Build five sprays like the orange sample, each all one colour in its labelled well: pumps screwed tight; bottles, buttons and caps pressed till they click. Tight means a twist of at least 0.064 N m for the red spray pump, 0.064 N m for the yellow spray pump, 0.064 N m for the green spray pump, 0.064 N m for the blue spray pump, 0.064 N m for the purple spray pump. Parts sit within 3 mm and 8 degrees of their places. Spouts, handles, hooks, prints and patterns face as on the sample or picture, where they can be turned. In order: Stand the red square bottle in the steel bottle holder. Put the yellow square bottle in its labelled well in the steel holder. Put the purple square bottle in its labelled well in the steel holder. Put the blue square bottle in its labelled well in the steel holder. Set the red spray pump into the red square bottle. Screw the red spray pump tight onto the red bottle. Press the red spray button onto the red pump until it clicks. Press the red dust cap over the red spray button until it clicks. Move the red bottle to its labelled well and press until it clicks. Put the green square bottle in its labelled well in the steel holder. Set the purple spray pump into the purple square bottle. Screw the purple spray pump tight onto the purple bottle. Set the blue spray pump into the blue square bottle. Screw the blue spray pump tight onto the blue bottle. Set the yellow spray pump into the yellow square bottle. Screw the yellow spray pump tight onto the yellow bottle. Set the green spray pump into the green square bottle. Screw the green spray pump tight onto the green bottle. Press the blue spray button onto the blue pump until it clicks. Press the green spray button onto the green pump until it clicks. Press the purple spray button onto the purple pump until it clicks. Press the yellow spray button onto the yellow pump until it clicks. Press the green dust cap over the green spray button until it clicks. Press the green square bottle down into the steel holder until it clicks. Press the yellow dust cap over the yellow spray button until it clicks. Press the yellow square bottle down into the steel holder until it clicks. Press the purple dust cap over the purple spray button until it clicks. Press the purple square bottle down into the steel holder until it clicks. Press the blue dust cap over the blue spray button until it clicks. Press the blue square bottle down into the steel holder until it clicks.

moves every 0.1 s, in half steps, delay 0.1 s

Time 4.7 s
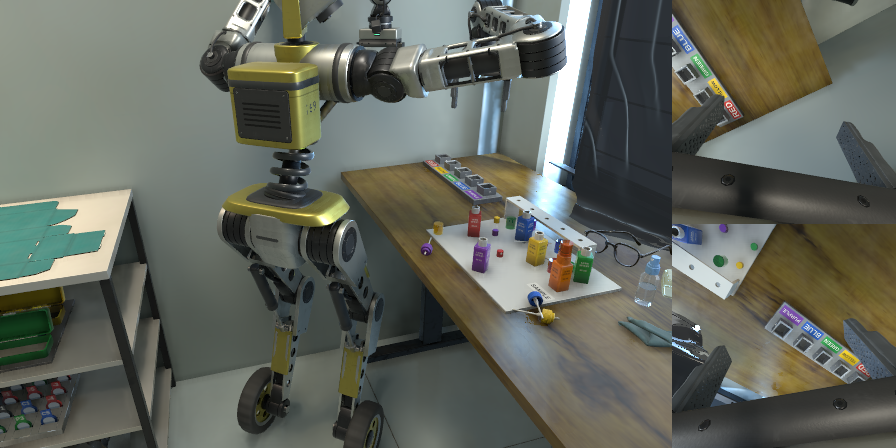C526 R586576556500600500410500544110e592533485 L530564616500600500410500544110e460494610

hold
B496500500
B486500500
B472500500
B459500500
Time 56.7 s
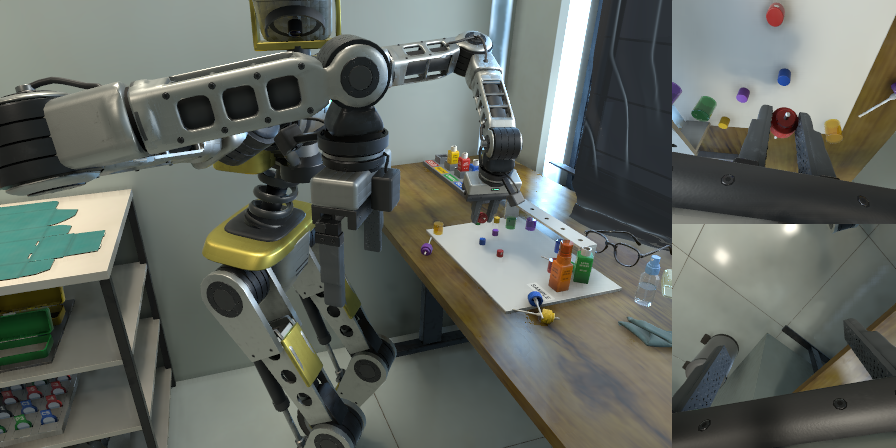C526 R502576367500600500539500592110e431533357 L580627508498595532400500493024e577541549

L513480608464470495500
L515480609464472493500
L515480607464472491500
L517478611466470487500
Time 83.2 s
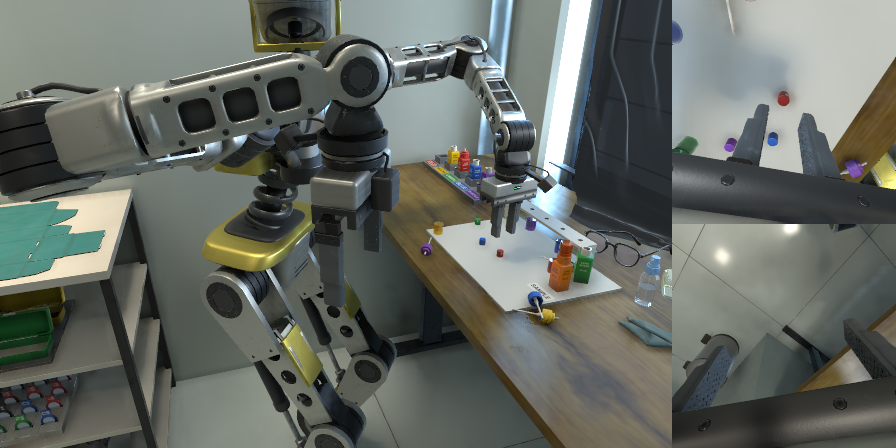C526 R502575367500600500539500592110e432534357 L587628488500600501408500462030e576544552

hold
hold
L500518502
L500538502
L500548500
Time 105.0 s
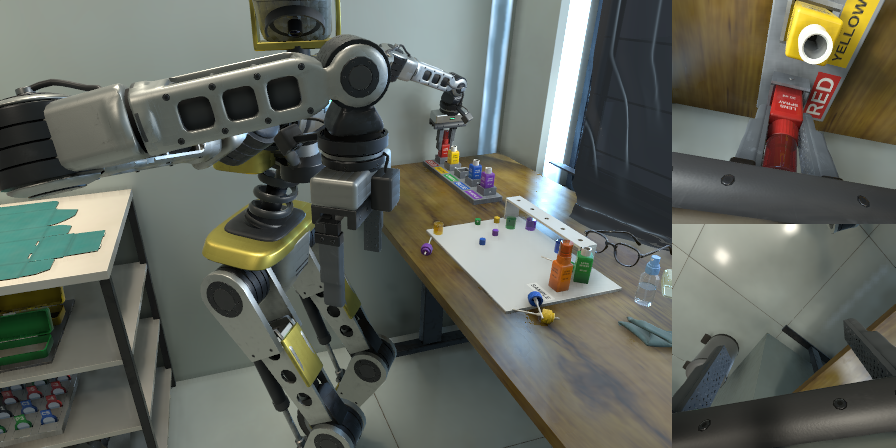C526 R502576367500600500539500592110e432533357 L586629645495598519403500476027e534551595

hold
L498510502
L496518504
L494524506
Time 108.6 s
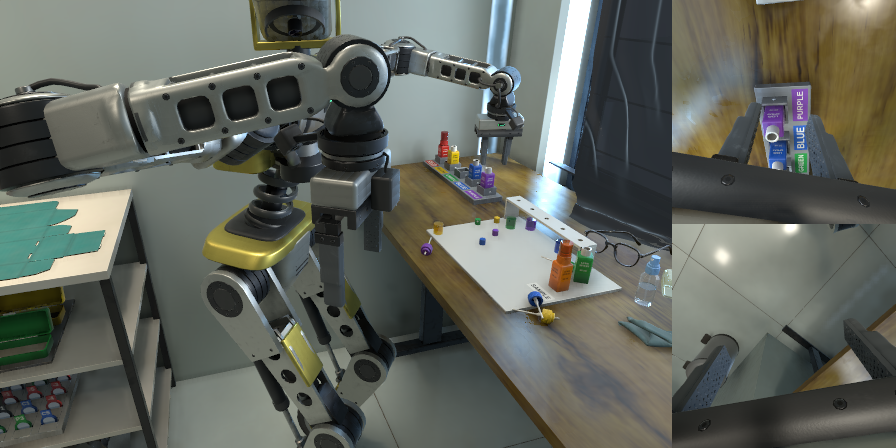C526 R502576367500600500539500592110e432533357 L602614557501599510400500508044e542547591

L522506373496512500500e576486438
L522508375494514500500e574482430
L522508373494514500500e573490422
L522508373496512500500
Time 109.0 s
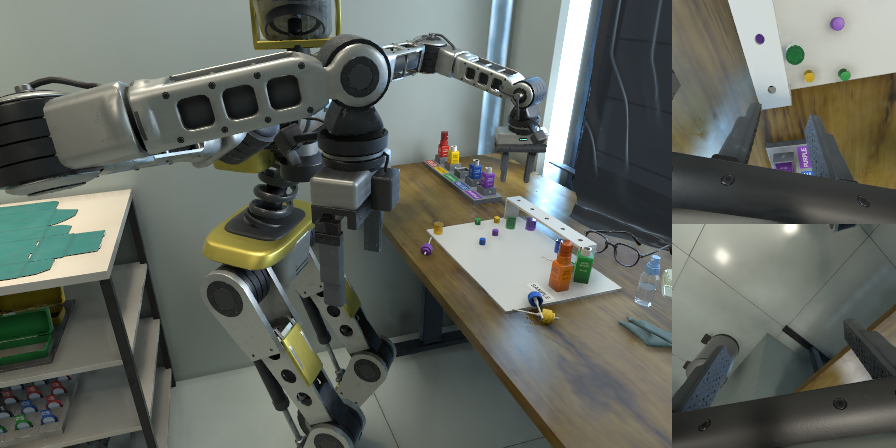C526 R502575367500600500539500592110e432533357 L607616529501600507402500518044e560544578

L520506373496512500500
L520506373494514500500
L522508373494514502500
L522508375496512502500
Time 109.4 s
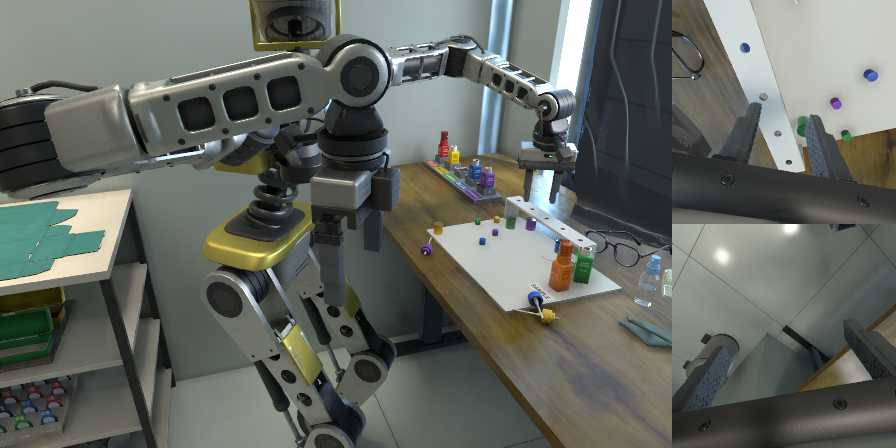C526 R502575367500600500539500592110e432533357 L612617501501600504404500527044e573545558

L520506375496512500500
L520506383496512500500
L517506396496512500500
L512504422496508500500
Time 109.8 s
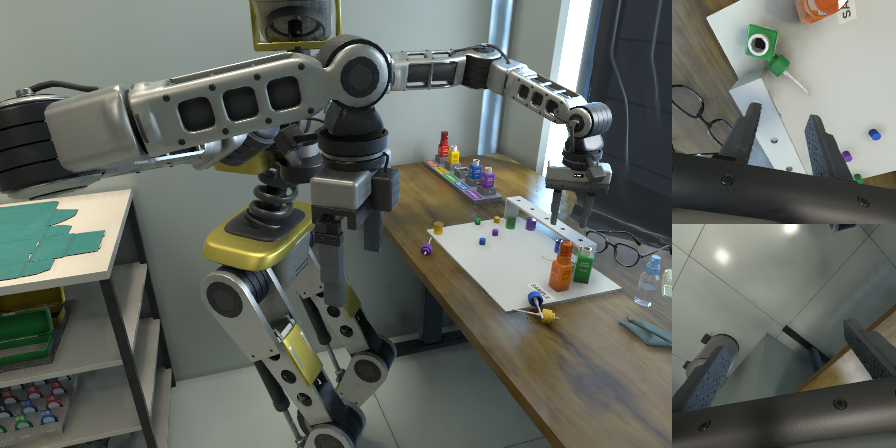C526 R502576367500600500539500592110e432533357 L617619474500600501407500536044e580548534

L510502446498506500500
L507500472
hold
L500500500
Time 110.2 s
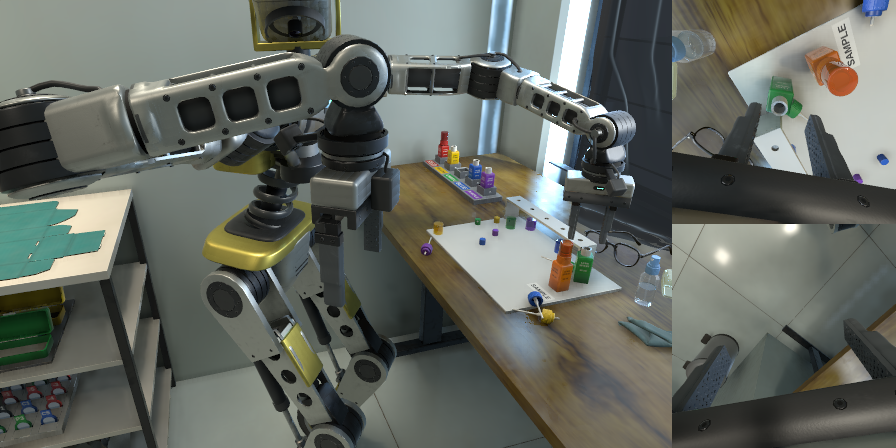C526 R502576367500600500539500592110e432533357 L619619462500600500408500540044e580550521

hold
L500504500
L504518500
L506534500500498500500
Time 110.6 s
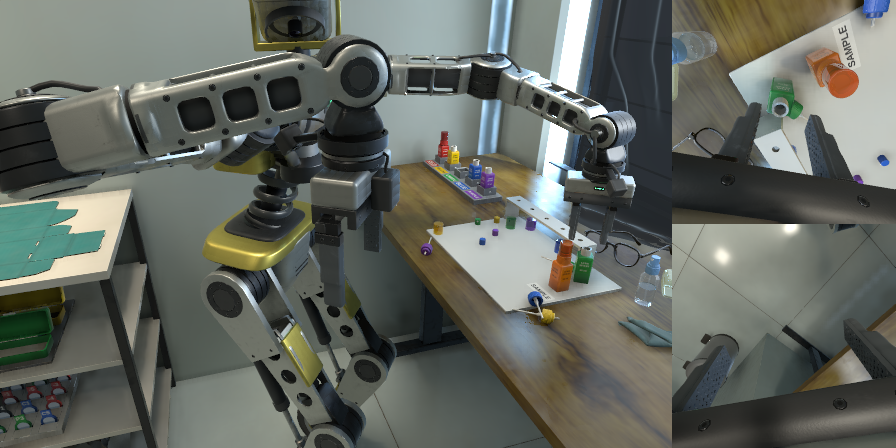C526 R502576367500600500539500592110e432533357 L619619462500600500408500540044e580550521

L504542500
L502544500
L502538500e496510492
L500528500e498508492
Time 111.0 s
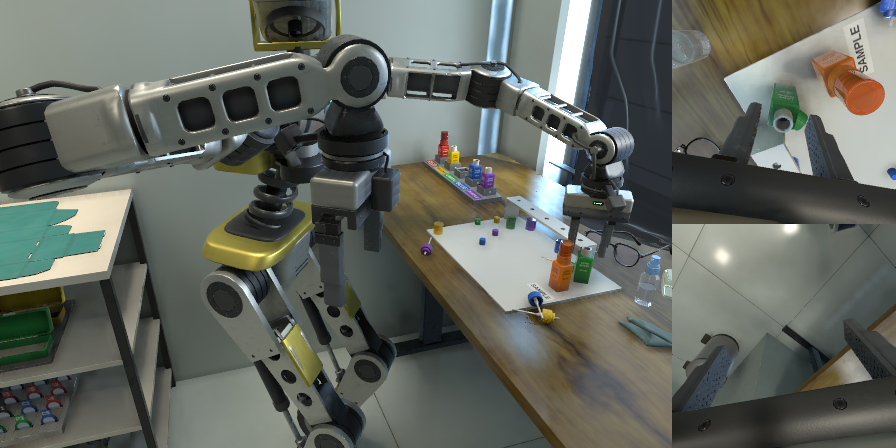C526 R502576367500600500539500592110e432533357 L620628462500600500408500539044e580554519

L500514500500498498500
hold
L502500500500500500500
hold
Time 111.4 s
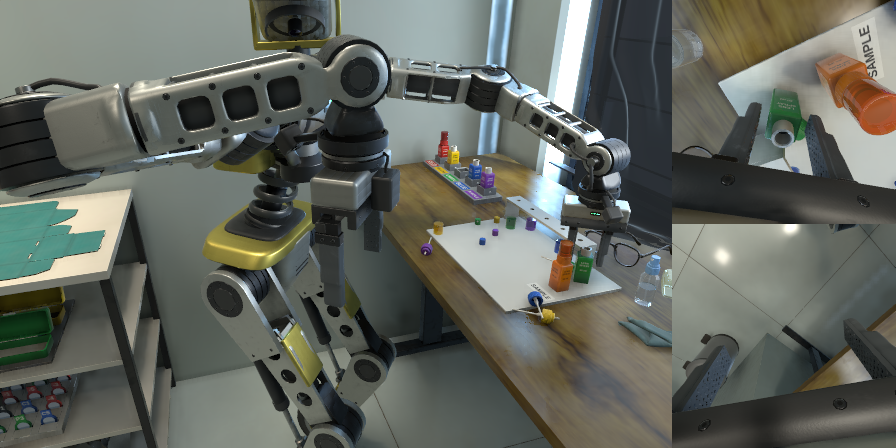C526 R502576367500600500539500592110e432533357 L620632461501600500408500539044e580556518

L500500500500500500460
L498500500500500500460
L500500500500500500468
hold
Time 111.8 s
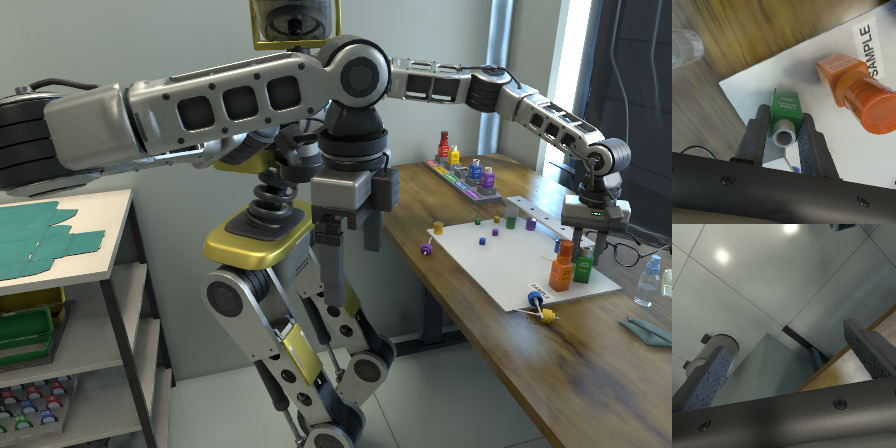C526 R502576367500600500539500592110e432533357 L620632462500600500408500539027e580556518

hold
hold
hold
L500484500
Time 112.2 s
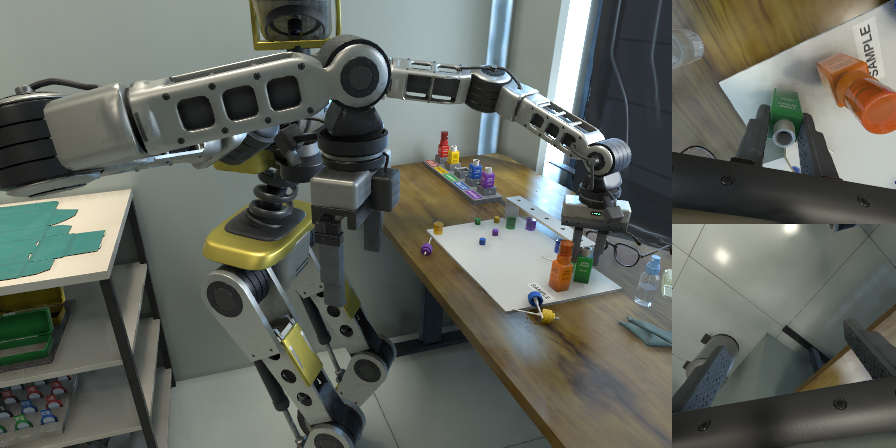C526 R502576367500600500539500592110e432533357 L620632462500600500408500539027e580556518

L500468500
L500450502
L498440510
L495422526500496500500
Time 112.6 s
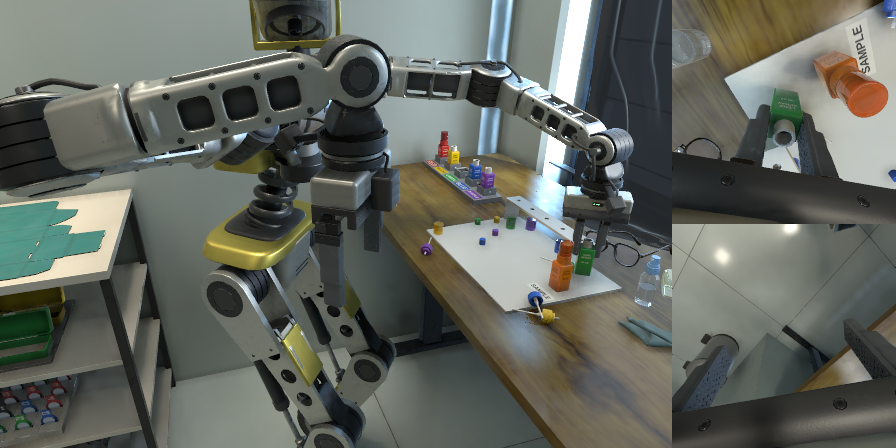C526 R502576367500600500539500592110e432533357 L620626462500600500408500539027e580552519

L492412548500494500500
L488422578500490502500
L485444602500488502500
L482470615500486502500
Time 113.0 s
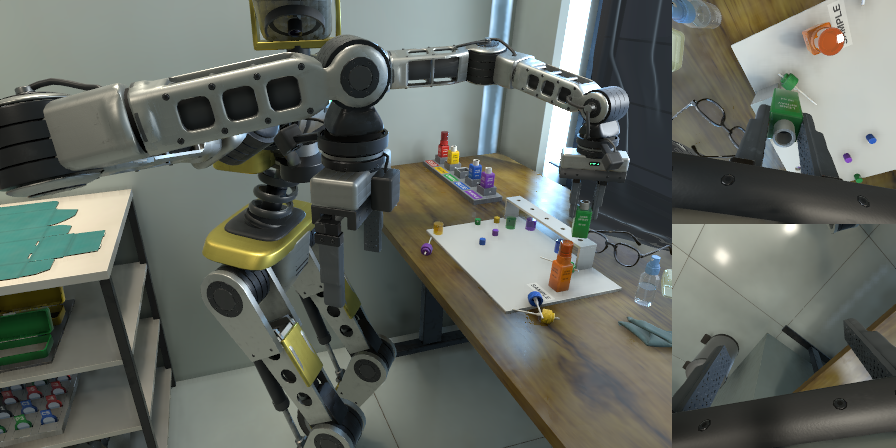C526 R502576367500600500539500592110e432533357 L618608472501600500406501535027e580543533

L480488621500484500500
L480498625502484500500
L480502625502486502500e453498599
L480502623500486502500
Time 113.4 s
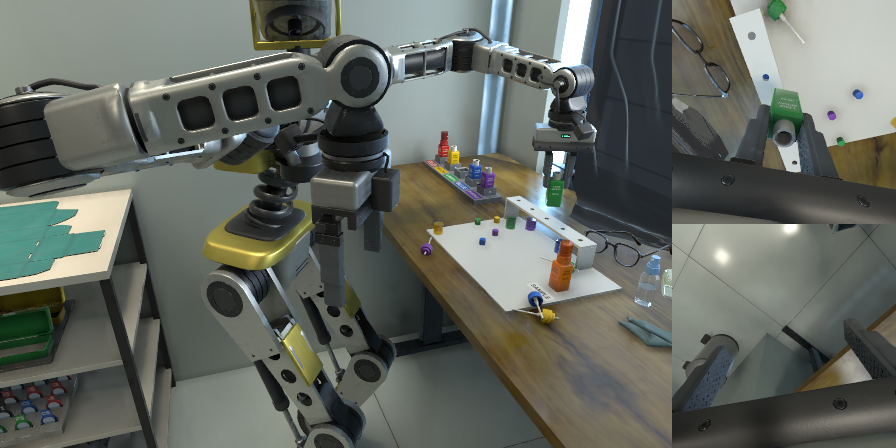C526 R502576367500600500539500592110e432533357 L614604498501600500403501524027e573541558

L480502623500484500500
L480502623502484500500
L480502623502486502500
L482500623500486500500
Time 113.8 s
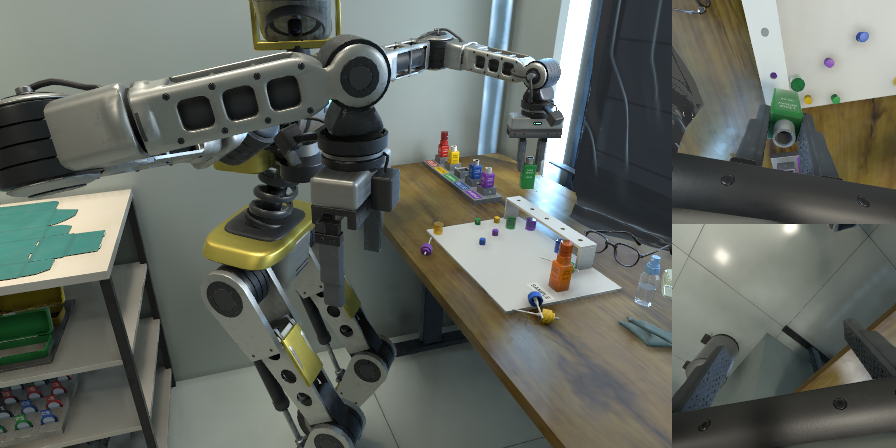C526 R502576367500600500539500592110e432533357 L610604522501600500401501514027e559542578

L480502623500484500500
L480502623500484500500
L480502623502486502500
L480502623502486502500
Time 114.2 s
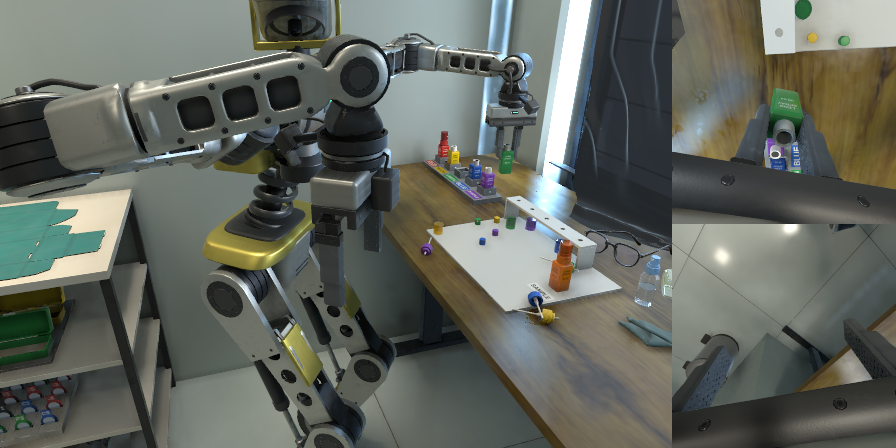C526 R502576367500600500539500592110e432533357 L605605552501600499400501501027e543546591

L480502623500484500500
L480502623500484500500e445516518
L482504623502486500500e456516515
L482512621502486500500e464516509
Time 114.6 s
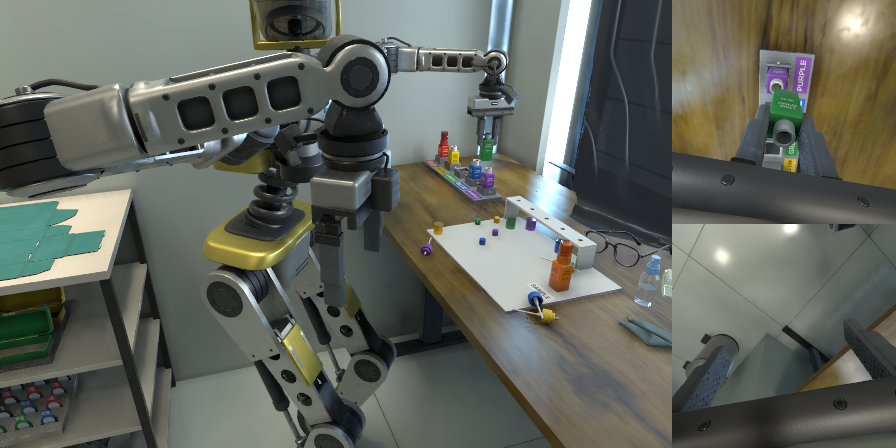C526 R502576367500600500539500592110e432533357 L600605579500600499401500490027e530549596

L480524617502486500500
L485542598500488500500
L488558574500490500500
L495556544502494498500
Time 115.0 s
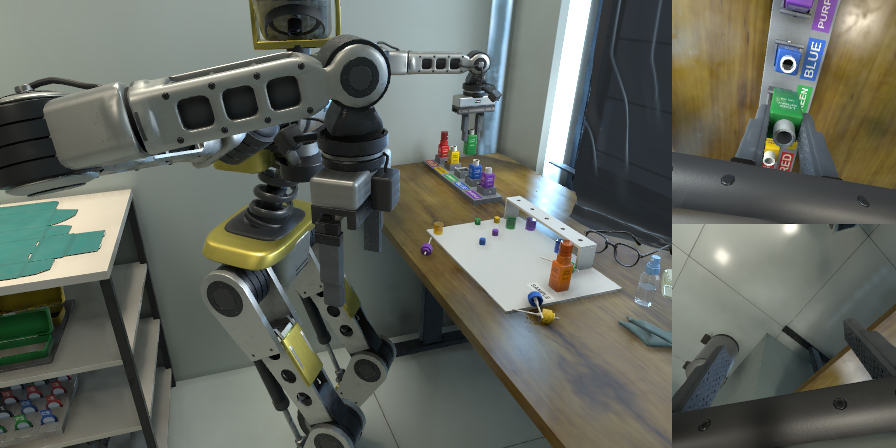C526 R502576367500600500539500592110e431533357 L596611604500600499402500480027e524551598

L497546520
L500526506
hold
hold
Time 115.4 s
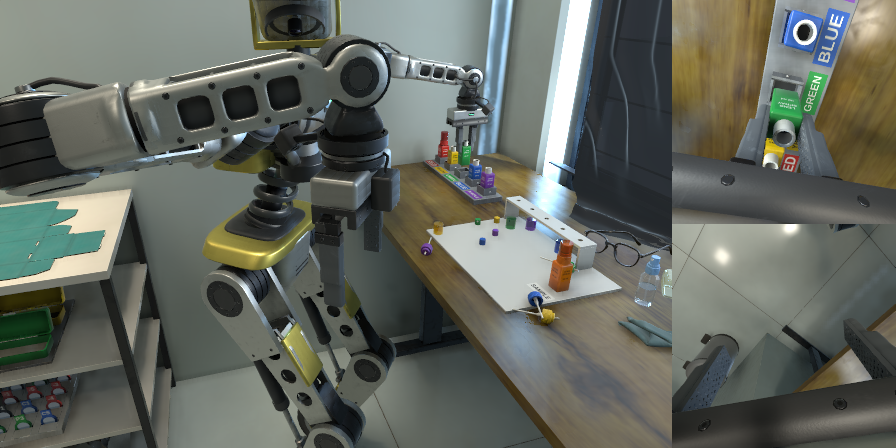C526 R502576367500600500539500592110e431533357 L595620610501600500403501477027e525551598

hold
hold
L500514498
L500528498
L500530498500498502500
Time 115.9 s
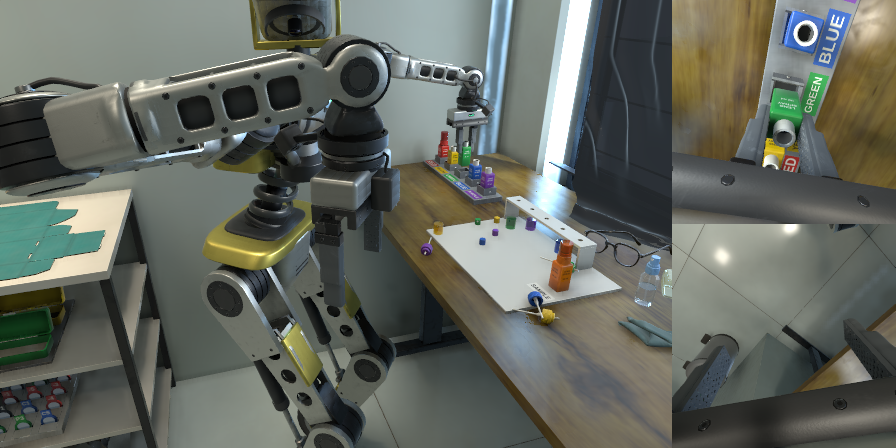C526 R502576367500600500539500592110e431533357 L595622610501600500403501477027e525551598

L500528500
L500526500500500500500
L500524500
L500516500
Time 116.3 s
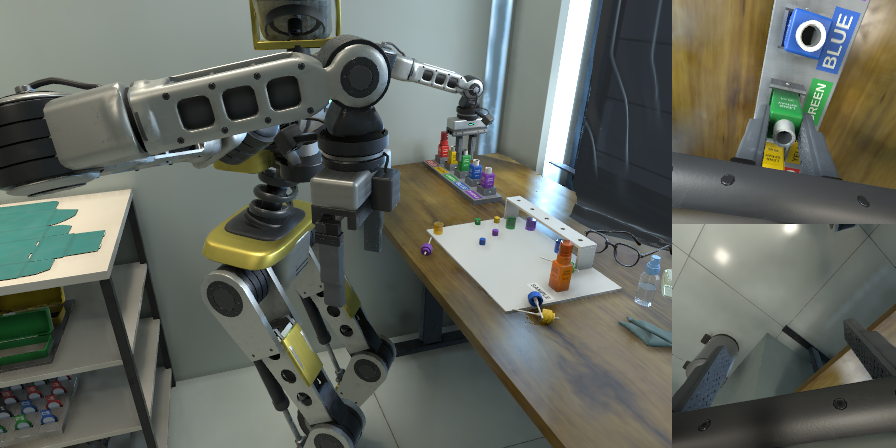C526 R502576367500600500539500592110e431533357 L595628610500600500403500476027e527551597

hold
hold
L500502500500500500514
hold
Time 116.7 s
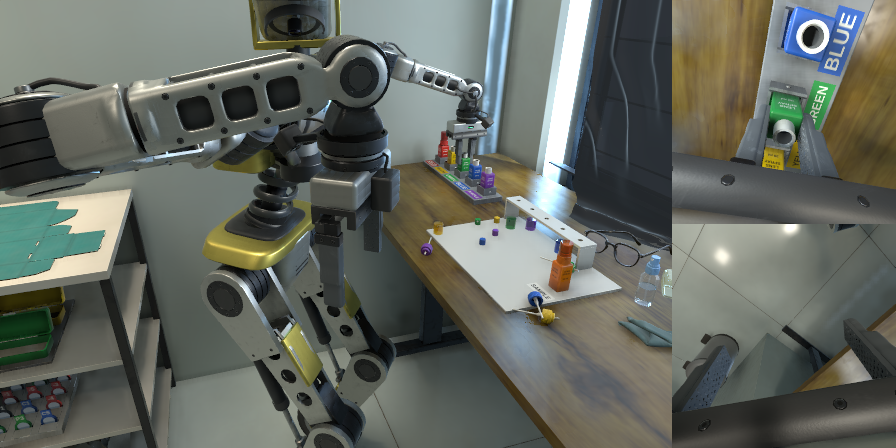C526 R502576367500600500539500592110e432533357 L595630610500600500403500477027e528550597

hold
hold
L500496500
L500472500
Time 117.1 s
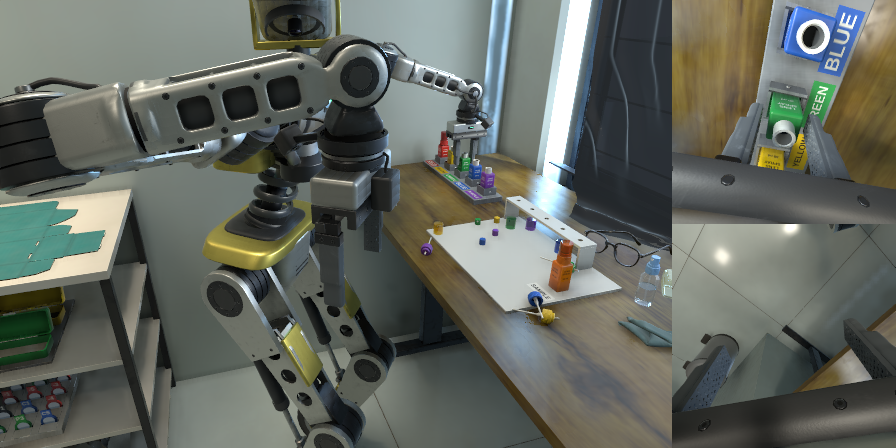C526 R502576367500600500539500592110e431533357 L595630610500600500403500477041e528550597

L498448494
L485444468504504500500e466512509
L472456437510510502500
L463480413516512503500
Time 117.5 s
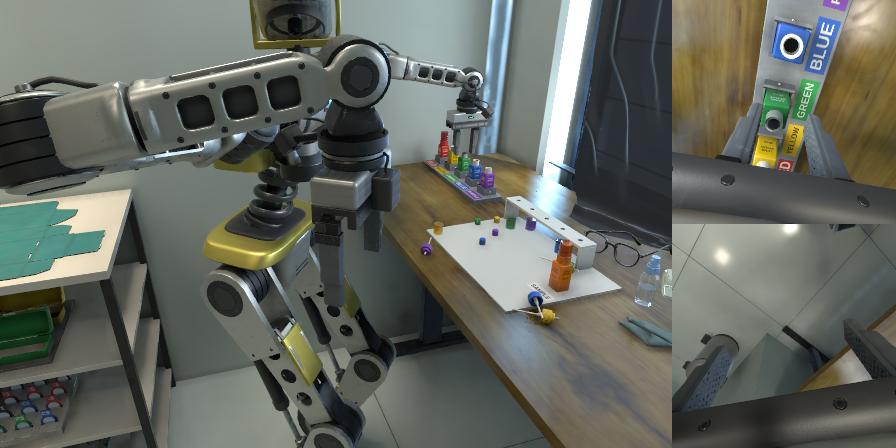C526 R502576367500600500539500592110e431532357 L593620605500600502402500479041e523551598

L453502398518514505500
L451514390518516505500e492500502
L452518388518516503500e504500500
L452520388518516503500e528494495
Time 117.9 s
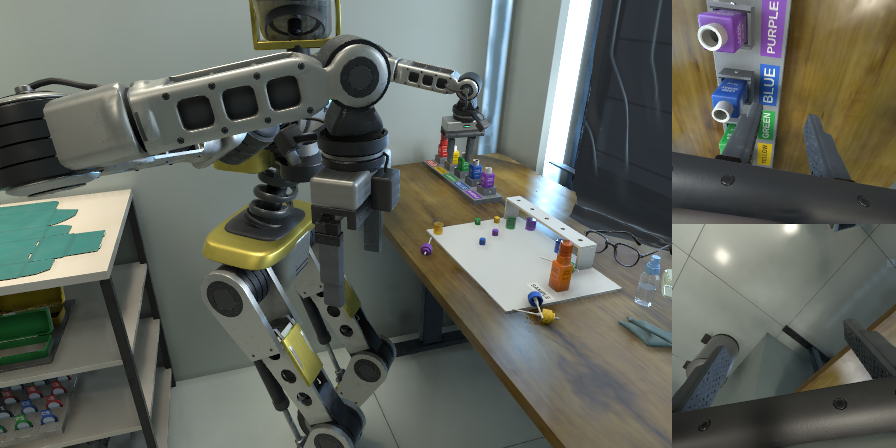C526 R502576367500600500539500592110e432533357 L584620586498599514401500488041e518551599

L452520386516514503500e548492490
L452520386516514501500
L452518388518516501500
L452518388518516501500
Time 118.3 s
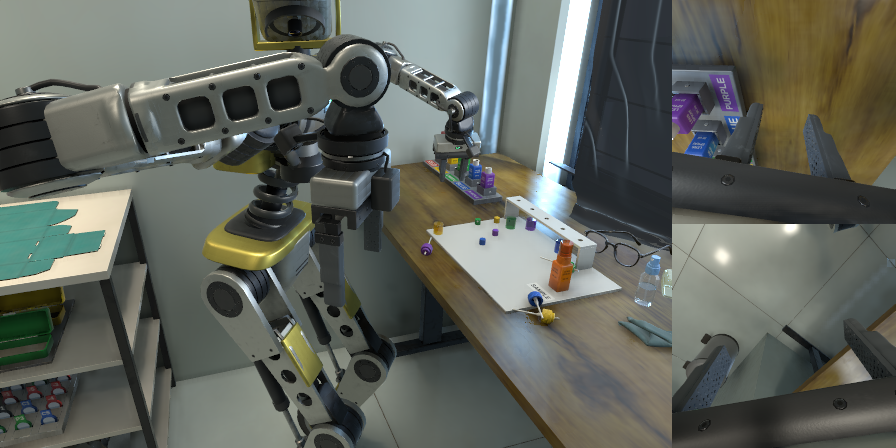C526 R502575367500600500539500592110e432533357 L573624558501595530400500501041e527550597

L454518388516514499500
L452518388516514499500
L454516388518514499500e640516364
L454514386518514499500e625524338
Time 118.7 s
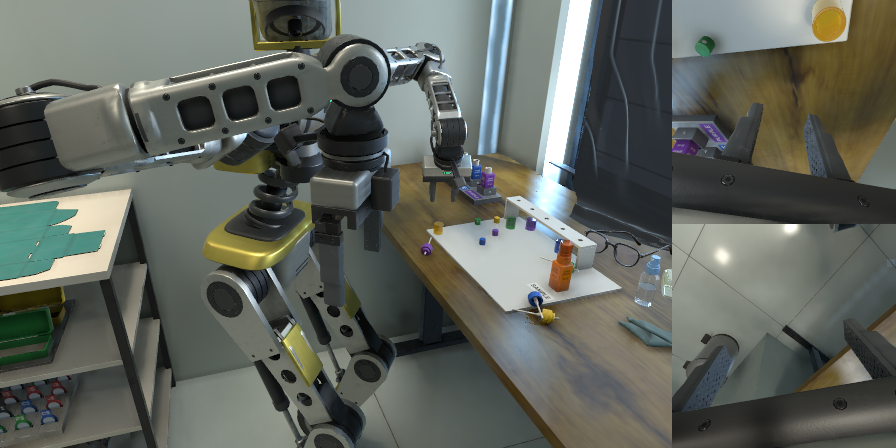C526 R502575367500600500539500592110e432533357 L562628534506590542401500513041e556550581

L454512384518514497500
L454510384516516497500
L454508386516516497500
L457506393516514497500e512518320
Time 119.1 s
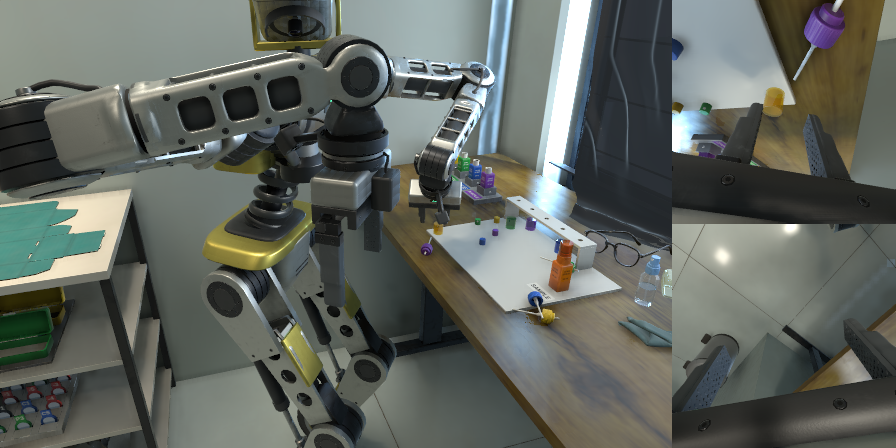C526 R502576367500600500539500592110e432533357 L553631509514583553403500524041e578558543

L461506405514512496500e497484332
L470504427510510496500e486474369
L480502449506508498500e483482413
L491502474e489490458
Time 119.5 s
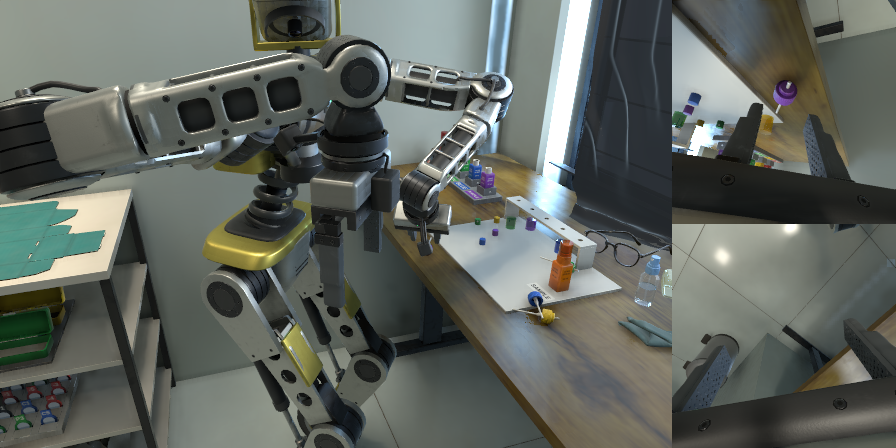C526 R502576367500600500539500592110e432533357 L546632492520577560405500532041e578558508

hold
L500500500
hold
L502502502
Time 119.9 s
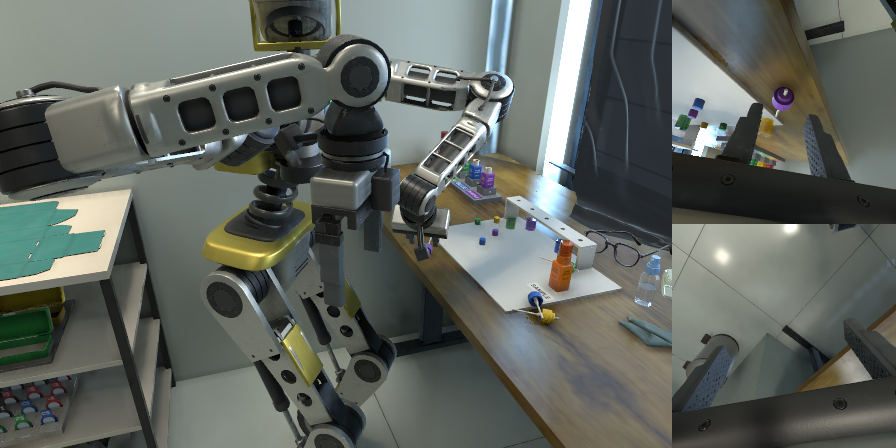C526 R502576367500600500539500592110e432533357 L544632489521577560406500533041e576557503

L506514512
L509528524500502500500
L511536528
L511538528
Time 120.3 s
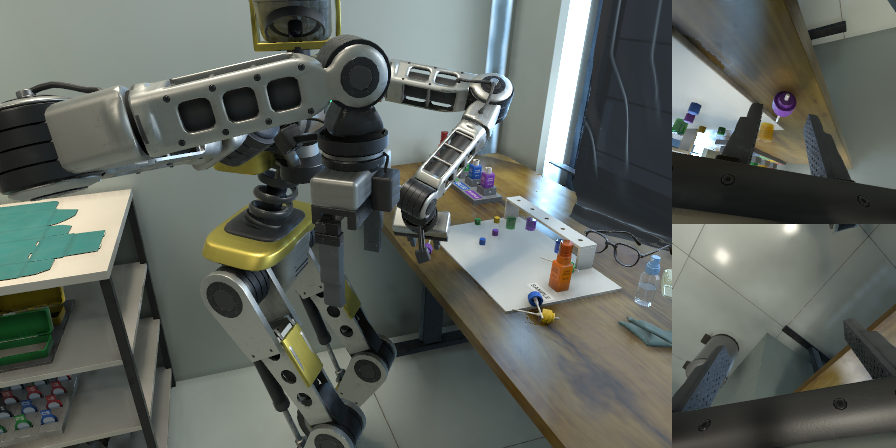C526 R502576367500600500539500592110e432533357 L546636492522577560406500534041e577558505

L509536524
L507530520
L504518512
hold
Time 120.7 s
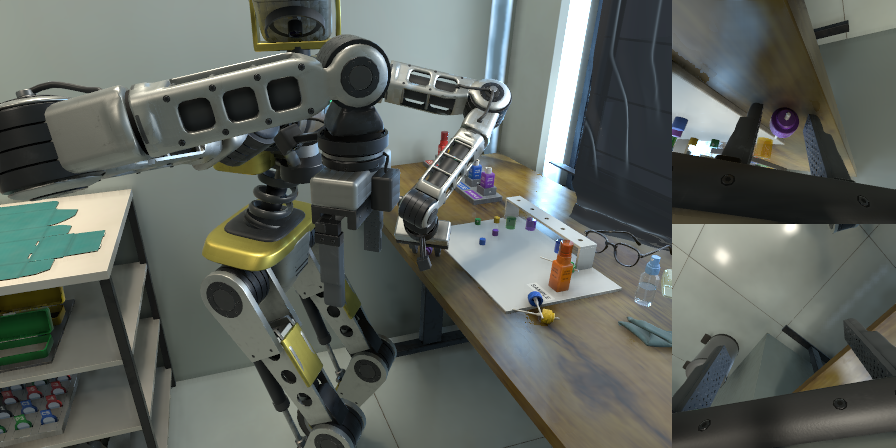C526 R502576367500600500539500592110e432533357 L548643497522577560406500534041e577562509

L500504502500500500460
hold
hold
hold
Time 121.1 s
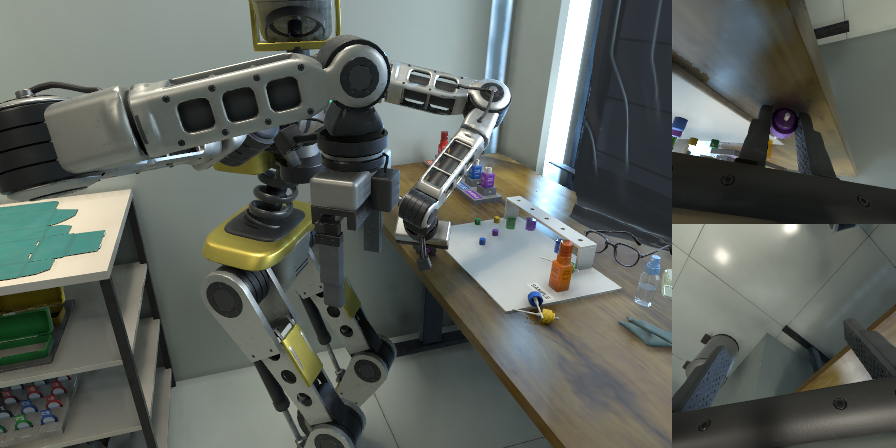C526 R502576367500600500539500592110e432533357 L548643497522577560406500534024e577562509

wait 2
L502482504
L506458510496498502500
L519446529486490504500
L531446547474482507500
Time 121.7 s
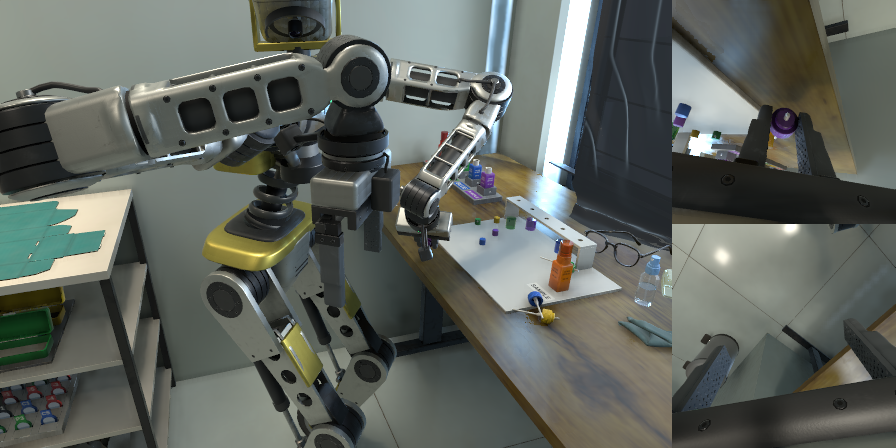C526 R502576367500600500539500592110e432533357 L549637499520579558406500533024e578559511

Re500498500 L538452559468478509500e503418660
L542458563466476509500e478424677
L542460563464476507500e446448690
L540464561464476505500e416476687
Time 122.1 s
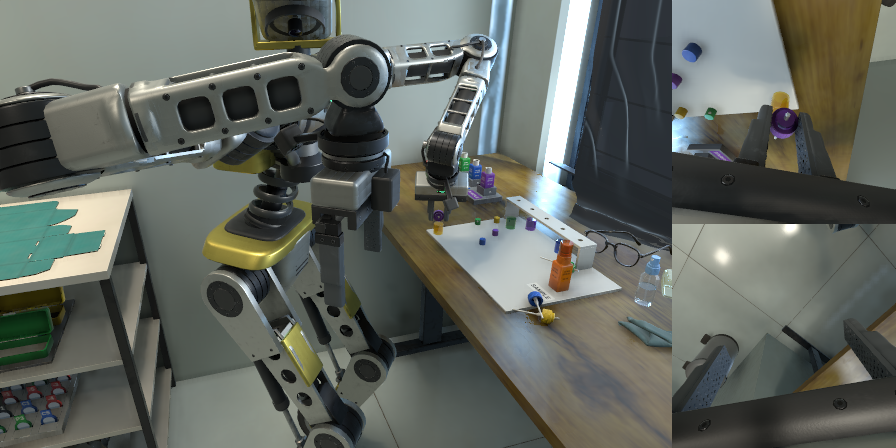C526 R502576367500600500539500592110e432533357 L557627512507592539401500516024e578543544

L540466559466476505500
L542466559466476503500
L544464561464476499500
L546464563462476497500
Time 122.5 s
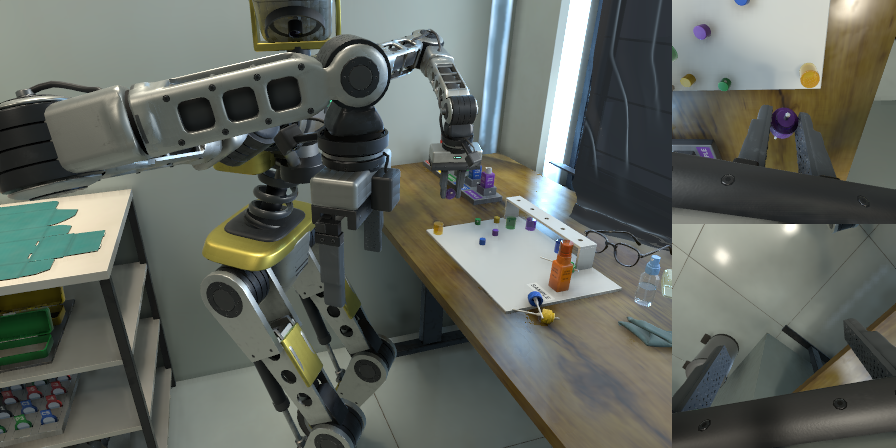C526 R502575367500600500539500592110e432533357 L566619524500599513400500499024e555542582

L554460572458474497500
L561454580454470495500
L567458586450468490500
L571464590450466486500
